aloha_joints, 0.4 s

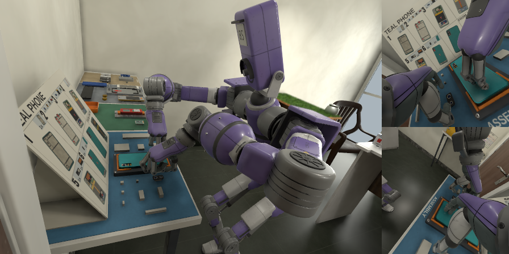R joints 114 36 -66 104 96 -82 -24, 484 -46 44, 1 -15 -99, 1 99 -15, 81, tips 15 -2 124, 24 94 125, 6 94 125, -10 41 66. L joints 133 44 -95 127 57 -83 86, 505 90 30, 2 0 -100, -100 0 -2, 25, tips 16 -19 106, 16 -74 108, 6 -44 75, -10 -40 66. Torso joints 289. Base. Camera 643 568 442, -38 -82 -42, -93 34 17
[2.323, 0.762, -1.660, 2.217, 0.991, -1.452, 1.507, 0.26, 0.016, -0.019, 0.106, 0.016, -0.074, 0.108, 0.006, -0.044, 0.075, -0.010, -0.040, 0.066, 1.987, 0.633, -1.158, 1.808, 1.680, -1.438, -0.419, 0.84, 0.015, -0.002, 0.124, 0.024, 0.094, 0.125, 0.006, 0.094, 0.125, -0.010, 0.041, 0.066, 0.289, 0.000, 0.000, 0.000]

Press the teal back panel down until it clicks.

[2.319, 0.761, -1.663, 2.217, 0.987, -1.451, 1.509, 0.25, 0.016, -0.020, 0.106, 0.016, -0.074, 0.108, 0.006, -0.044, 0.075, -0.010, -0.040, 0.067, 1.980, 0.635, -1.161, 1.804, 1.677, -1.439, -0.426, 0.85, 0.015, -0.002, 0.124, 0.024, 0.095, 0.125, 0.007, 0.095, 0.125, -0.010, 0.041, 0.065, 0.289, 0.000, 0.000, 0.000]
